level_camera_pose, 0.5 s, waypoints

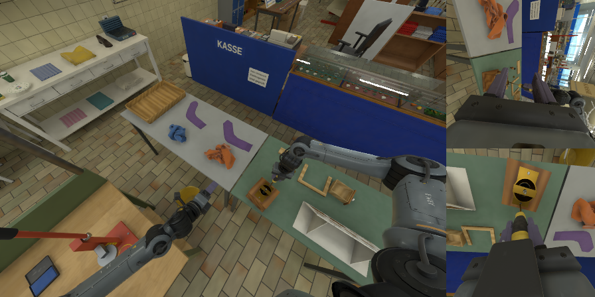R 296 781 295, 0 100 0, -94 0 35, 30. L -51 675 204, 47 47 75, 42 -86 28, 51. Base. Camera 1058, 0 85 53, 100 0 0
R574695324500600500406500535030 L487669301547547575542414528051 B500500500

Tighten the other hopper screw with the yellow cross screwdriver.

R574695324500600500429500430000
